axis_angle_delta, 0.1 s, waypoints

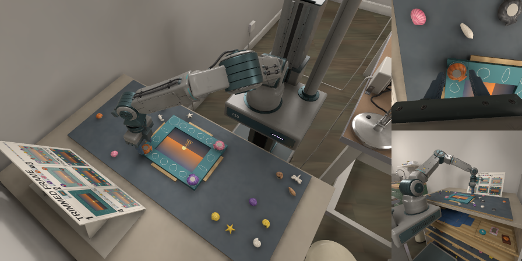R 540 -252 62, 1 1 -100, -98 -19 -1, 48. Base. Camera 817 228 864, -45 -37 -82, -59 81 -4

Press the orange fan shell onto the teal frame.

position: 0.0 0.0 -0.4; rotation: -0.01 0.37 0.93 0.7; gripper: 0.0
base: 0.0 0.0 0.0
